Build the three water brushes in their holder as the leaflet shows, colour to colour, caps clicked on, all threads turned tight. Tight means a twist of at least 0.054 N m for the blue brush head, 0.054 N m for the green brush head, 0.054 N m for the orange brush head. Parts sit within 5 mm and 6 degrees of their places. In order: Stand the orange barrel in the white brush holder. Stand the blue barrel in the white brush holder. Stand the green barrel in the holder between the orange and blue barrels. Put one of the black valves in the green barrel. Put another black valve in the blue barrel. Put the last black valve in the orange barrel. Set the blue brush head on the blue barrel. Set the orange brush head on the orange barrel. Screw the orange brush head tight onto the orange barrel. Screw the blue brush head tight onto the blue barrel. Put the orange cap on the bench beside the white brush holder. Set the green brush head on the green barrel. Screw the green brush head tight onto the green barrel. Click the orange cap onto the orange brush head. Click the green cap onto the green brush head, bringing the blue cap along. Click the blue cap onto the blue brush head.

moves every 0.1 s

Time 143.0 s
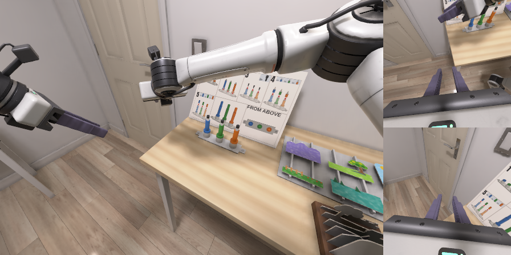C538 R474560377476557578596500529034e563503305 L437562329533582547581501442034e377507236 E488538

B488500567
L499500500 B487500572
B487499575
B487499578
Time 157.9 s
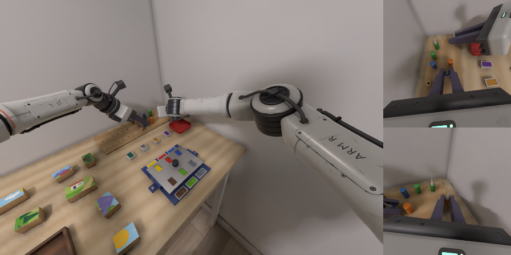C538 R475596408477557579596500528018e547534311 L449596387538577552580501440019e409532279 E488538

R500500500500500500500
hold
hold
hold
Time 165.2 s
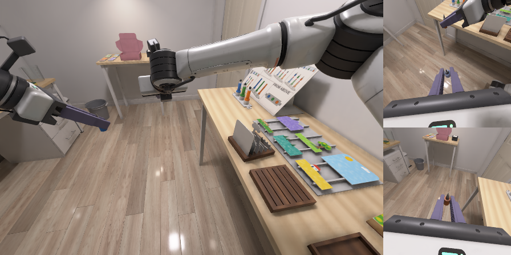C538 R475556377477557579596500528018e563501304 L440558333537577552581501441019e377507235 E488538

R501500500 L501500501500501500500 B500500534
B500500530
B500500526
B500500521
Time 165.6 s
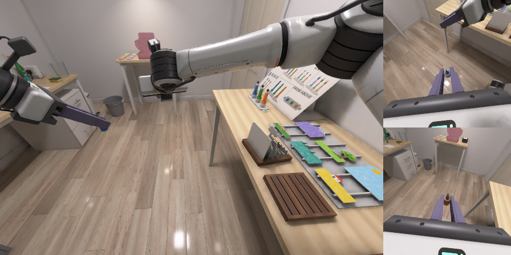C538 R475556377477557579596500528018e562501304 L440558333538577552580500440019e377507234 E488538

B500500516
R501500500 B500500512
B500500507
hold
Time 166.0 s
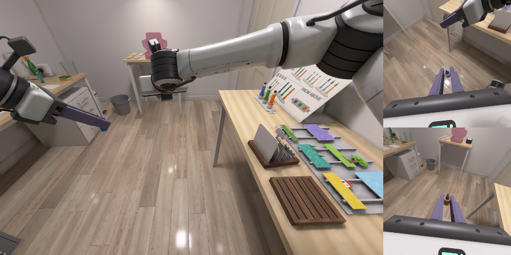C538 R475556377477557579596500528018e562501305 L440558333538577552580500441019e377507233 E488538

hold
hold
B502500500
B508500499
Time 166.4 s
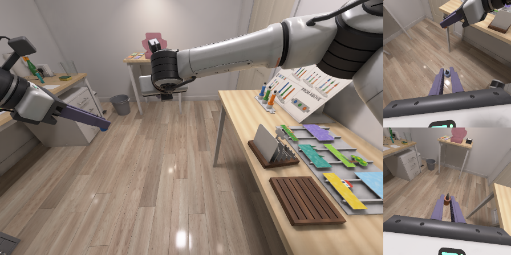C538 R475556378477557579596500528018e562501305 L440558333538577552580501441019e377507233 E488538

B515500498
B523500497
B530500496
B536500495
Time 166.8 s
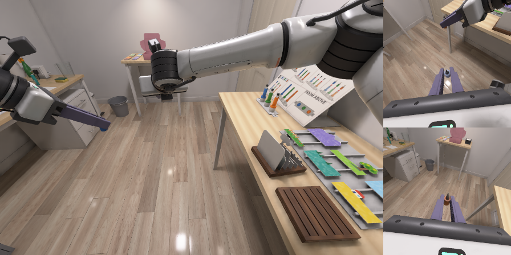C538 R475556378477557579596500528018e562501305 L440558333538577552580501441019e377507233 E488538

B542500494
B548500494
B553499493
B558499492
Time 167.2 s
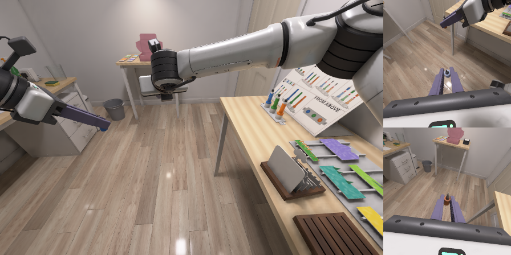C538 R475556377477557579596500528018e562501302 L440558333538577552580501441019e377507229 E488538

B562499491
B565500491
B567500490
B569499490
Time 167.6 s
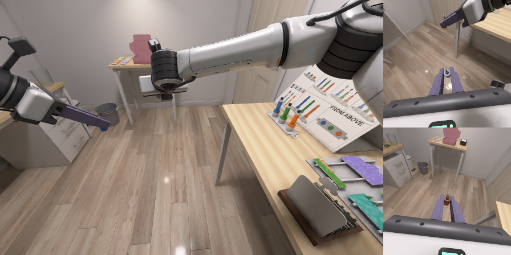C538 R475556377477557579596500528018e562501301 L440558333538577552580501441019e378507229 E488538

B571499490
B572499490
B571500490
B570500490
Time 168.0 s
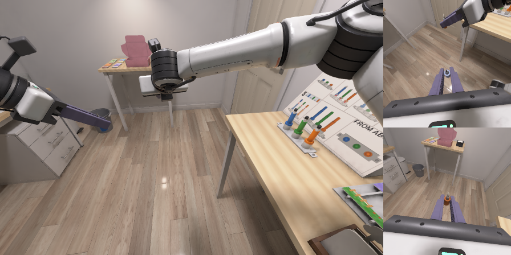C538 R475556377477557578596500528018e562501301 L440558333538577552580500441019e378507229 E488538

B569499491
B566499491
B563500491
B559500492
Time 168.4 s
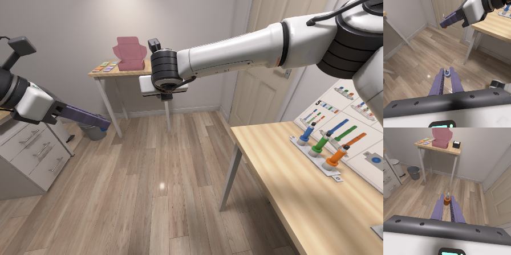C538 R475556377477557578596500528018e562501302 L440558333538577552580500441019e377507229 E488538

B555499493
B549499493
B544500493
B538500494
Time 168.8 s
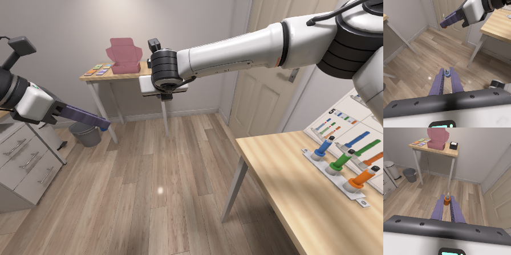C538 R475556377477557578596500528018e562501303 L440558333538577552580500441019e377507230 E488538

B532500496
B525500497
B518500497
B510500498
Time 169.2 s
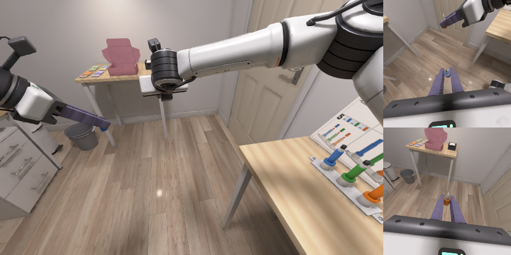C538 R475556377477557578596500528018e562501304 L440558333538577552580500441019e377507232 E488538

B504500499
B501500495
B502500487
B505500477
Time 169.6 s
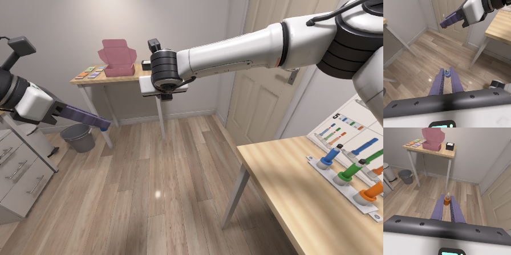C538 R475556377477557579596500528018e561501305 L440558333538577552580501441019e377507232 E488538

R501501501 B507500468
L501500501 B508500460
R501500500 B510499452
R501500500 L501500500 B511499445
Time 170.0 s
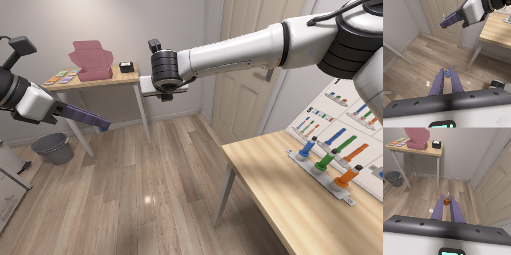C538 R475556378477557579596500528018e560501305 L440558333538577552580501441019e377507230 E488538

L501501501 B512499439
R501500500 B513500433
B514499428
B515499424
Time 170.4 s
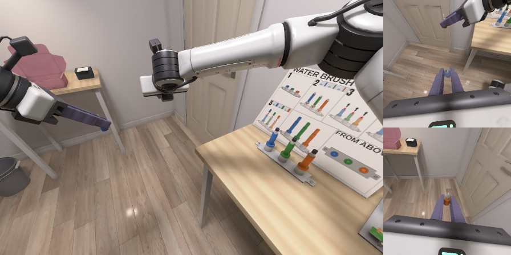C538 R476556377477557579596500528018e560501306 L440558333538577552580500441019e377507229 E488538

B515499422
R501500500500501500500 L501499500 B515499420
B516499419
B516499419
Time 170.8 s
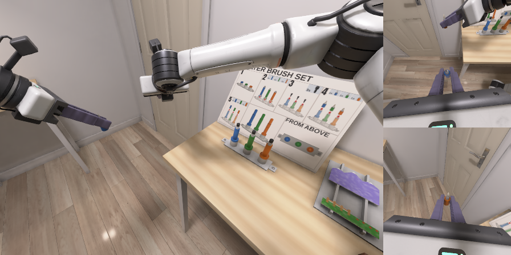C538 R476556377477557579596500528018e559501306 L440558333538577552580500441019e377507228 E488538

B516499420
L500500500 B515499423
B514499427
B513499431
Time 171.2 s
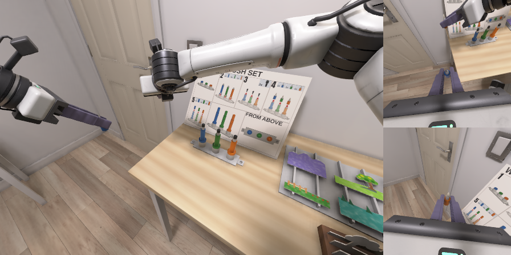C538 R476556377477557579596501528018e560501305 L440558333538577552580500441019e377507229 E488538

B513499436
B512499442
R499500500 L499500499 B510499449
B508500456
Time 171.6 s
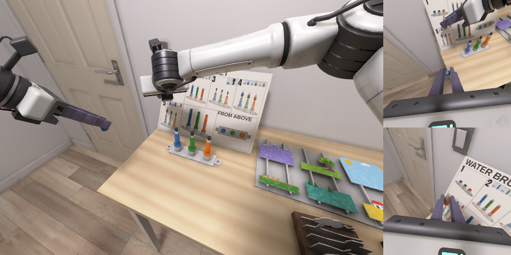C538 R476556378477557579596501528018e561501305 L440558333538577552580500441019e377507231 E488538

B507500464
B505500473
R499500500 L499500500 B503500482
B502500491
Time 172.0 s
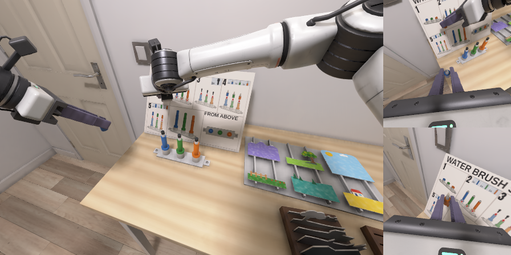C538 R476556377477557579596501528018e562501305 L440558333538577552580501441019e377507233 E488538

R498499499
hold
R500500500500499500500
hold
